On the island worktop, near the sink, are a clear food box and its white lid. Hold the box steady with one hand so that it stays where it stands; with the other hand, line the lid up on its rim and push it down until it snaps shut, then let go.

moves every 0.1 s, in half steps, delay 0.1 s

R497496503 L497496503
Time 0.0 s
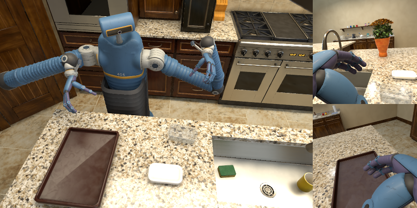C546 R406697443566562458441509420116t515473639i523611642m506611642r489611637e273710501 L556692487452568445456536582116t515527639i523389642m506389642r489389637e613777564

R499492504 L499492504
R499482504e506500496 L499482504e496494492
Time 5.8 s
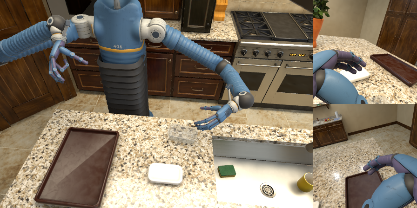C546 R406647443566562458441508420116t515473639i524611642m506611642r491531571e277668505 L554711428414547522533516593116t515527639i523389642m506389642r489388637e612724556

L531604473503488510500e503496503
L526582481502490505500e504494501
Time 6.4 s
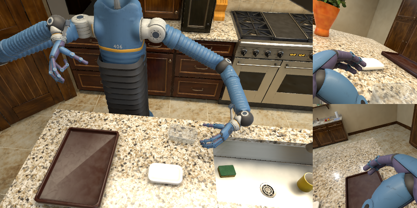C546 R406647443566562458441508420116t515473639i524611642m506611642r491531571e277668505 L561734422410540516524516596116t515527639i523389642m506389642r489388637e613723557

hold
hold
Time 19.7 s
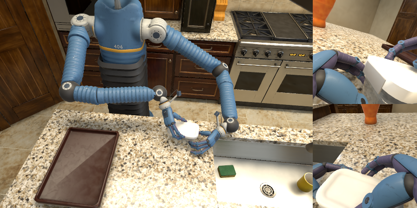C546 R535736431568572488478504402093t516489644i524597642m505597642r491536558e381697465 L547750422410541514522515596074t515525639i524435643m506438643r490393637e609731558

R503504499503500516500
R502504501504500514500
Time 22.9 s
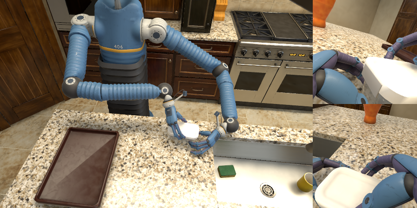C546 R536735430556582490478503403093t515489644i524596642m507597642r491536558e386690464 L547750422410541514522515596074t515525639i524435643m507439643r490393637e609731558

R499446504e513482498
R499454504
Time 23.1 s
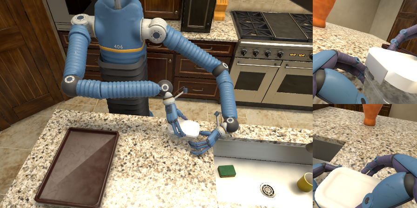C546 R536729430556582490478503403093t516489644i524596642m507597642r491536558e386687463 L547750422410541514522515596074t515525639i524435643m507439643r490393637e609731558

R499474504
hold
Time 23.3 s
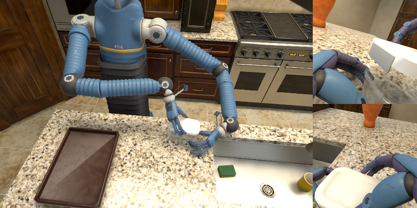C546 R536725430556582490478503403093t516489644i524596642m507597642r491536558e387684463 L547750422410541514522515596074t515525639i524435643m507439643r490393637e609732558

Rt504533504
hold
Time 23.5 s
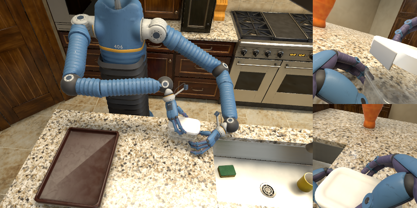C546 R536725430556582490478503403093t516489644i524596642m507597642r491536558e387684463 L547750422410541514522515596074t515525639i524435643m507439643r490393637e609732558

hold
R489506500503498492500
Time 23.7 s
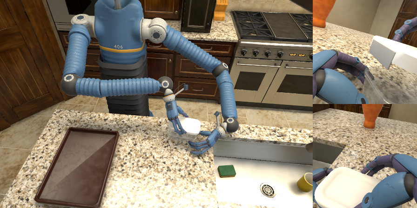C546 R536725430556582490478503403093t518489644i524597642m507597642r491536558e387684463 L547750422410541514522515596074t515525639i524435643m507439643r490393637e609731558

R484518498506496483500t500533504
R480528495507496479500
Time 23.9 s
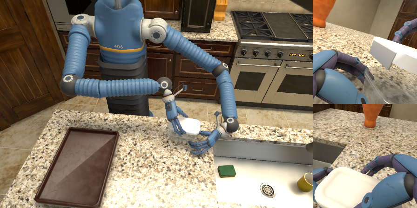C546 R535726430559580491479505402093t518489644i524597642m507597642r491536558e385685463 L547750422410541514522515596074t515525639i524435643m507439643r490393637e609731558

R484530497505498479500
R489526500504500482500
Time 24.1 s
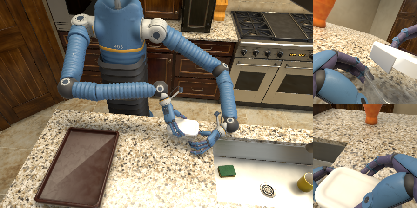C546 R534729430565576494481509402093t516489644i524597642m507597642r491536558e381691464 L547750422410541514522515596074t515525639i524435643m507439643r490393637e609731558

R493522502502500488500
R497514501500500494500
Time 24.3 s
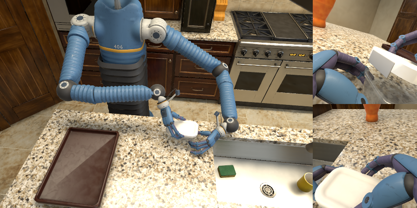C546 R533732430570571495481512402093t516489644i524597642m507597642r491536558e377697465 L547750422410541514522515596074t515525639i524435643m507439643r490393637e609732558

R499512502
R502506505
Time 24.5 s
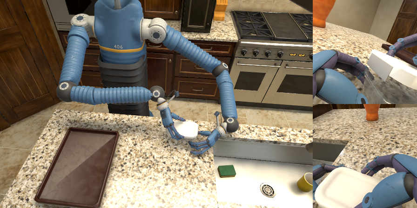C546 R533734429571571495481512402093t516489644i524597642m507597642r491536558e377699465 L547750422410541514522515596074t515525639i524435643m507439643r490393637e609732558

R504500508
R506498508
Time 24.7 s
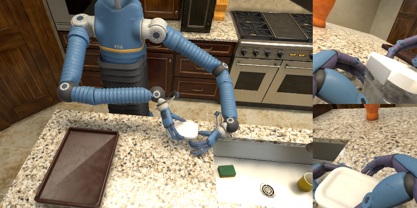C546 R534735430571571495481512402093t516489644i524597642m507597642r491536558e377699465 L547750422410541514522515596074t515525639i524435643m507439643r490393637e609732558

R507498509496500501500
R506500508490502505500
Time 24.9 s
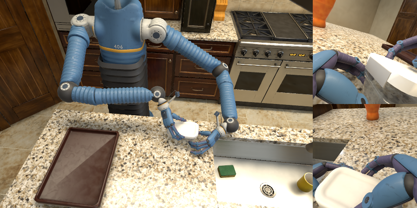C546 R534735430570571495481512402093t516489644i524597642m507597642r491536558e377699465 L547750422410541514522515596074t515526639i524435643m507439643r490393637e609732558

R504502508487502508500
R505504504492500512500
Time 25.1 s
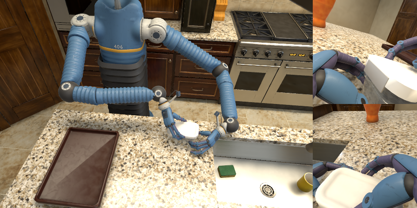C546 R535735431569572491480507402093t516489644i524597642m507597642r491536558e379699465 L547750422410541514522515596074t515526639i524435643m507439643r490393637e609732558

R504506499498500516500
R503504499503500516500
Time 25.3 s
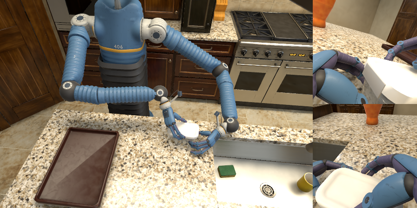C546 R536737431564576490480504402093t516489644i524597642m506597642r491536558e382696465 L547750422410541514522515596074t515526639i524435643m507439643r490393637e609732558

R502504501504500514500
R499502502502500511500
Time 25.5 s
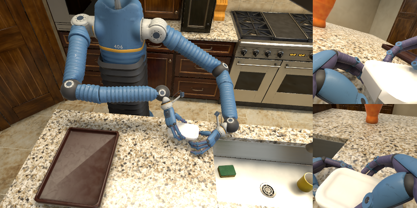C546 R536738430560579491480504402093t516489644i524597642m506597642r491536558e384694464 L547750422410541514522515596074t515526639i524435643m507439643r490393637e609732558

R499498502502500511500
hold
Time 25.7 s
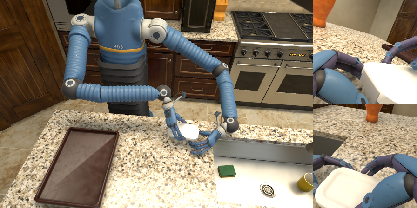C546 R536738431558581491480504402093t516489644i524597642m507597642r491536558e385693464 L547750422410541514522515596074t515526639i524435643m507439643r490393637e609731558

hold
hold
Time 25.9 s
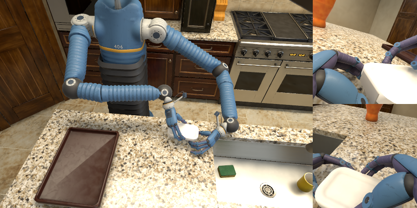C546 R536738430556582492480504402093t516489644i524597642m507597642r491536558e386692464 L547750422410541514522515596074t515526639i524435643m507439643r490393637e609731558

hold
R497502503
R499508504
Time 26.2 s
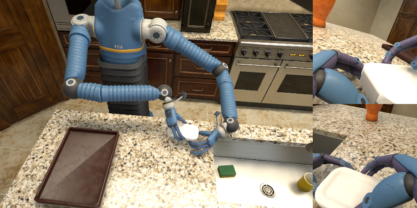C546 R536739430556582492480504402093t516489644i524597642m507597642r491536558e386692464 L547750422410541514522515596074t515526639i524435643m507439643r490393637e609731558

R499512502
R499516502
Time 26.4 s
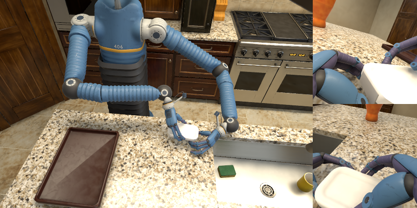C546 R536739431556582491480504402093t516489644i524597642m507597642r491536558e386692464 L547750422410541514522515596074t515526639i524435643m507439643r490393637e609731558

R499520502
R499522502
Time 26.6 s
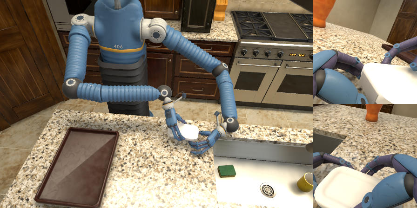C546 R535739431556582491480503402094t518488644i525597642m508597641r491536558e386692464 L547750422410541514522515596074t515526639i524435643m507439643r490393637e609732558

R499526502t498534504m498485499
R501528503
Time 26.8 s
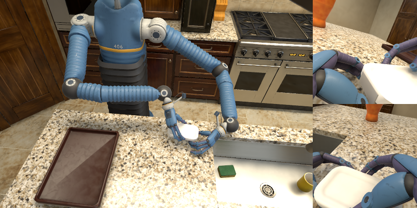C546 R535740431557582491480503402094t519488644i525597642m508597641r491536558e386692464 L547750422410541514522515596074t515526639i524435643m507439643r490393637e609732558

R502530501
R502528501
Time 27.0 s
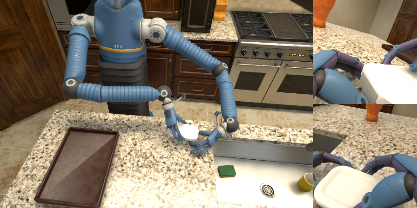C546 R535740431557582491480503402094t519488644i525597642m508597641r491536558e386693464 L547750422410541514522515596074t515525639i524435643m507439643r490393637e609732558

R502528501
hold
hold
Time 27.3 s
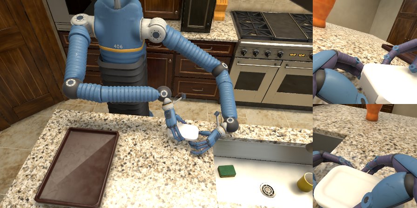C546 R535741431557582491480503402095t519487644i525597642m508597641r491536558e386693464 L547750422410541514522515596074t515525639i524435643m507439643r490393637e609732558

R502516501
R502506501
R502498501
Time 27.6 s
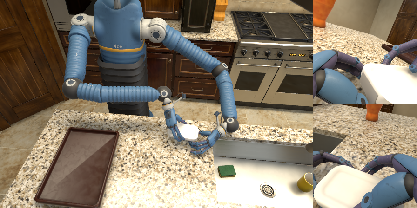C546 R535740431557582491480504402094t519488644i525597642m507597641r491536558e386693464 L547750422410541514522515596074t515526639i524435643m507439643r490393637e609732558

R499492502
R499490502
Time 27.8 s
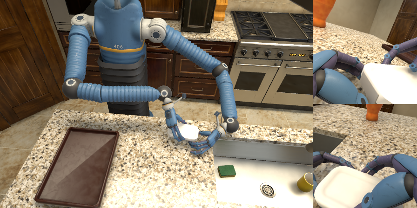C546 R536740430556582492480504402094t517488644i524597642m506597641r491536558e386692464 L547750422410541514522515596074t515526639i524435643m507439643r490393637e609732558

R499488504
Rt502533504m500484499
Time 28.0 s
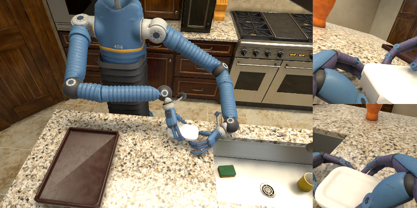C546 R536739430556582492480504402094t515489644i524597642m506597642r491536558e386692464 L547750422410541514522515596073t515526639i524435643m507439643r490393637e609732558

R497492503
hold
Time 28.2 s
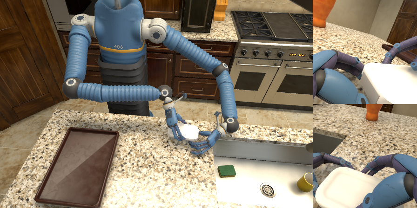C546 R536739431556582492480504402093t515489644i524597642m506598642r491536558e386691464 L547750422410541514522515596073t515525639i524435643m507439643r490393637e609732558

Rt504533504
hold
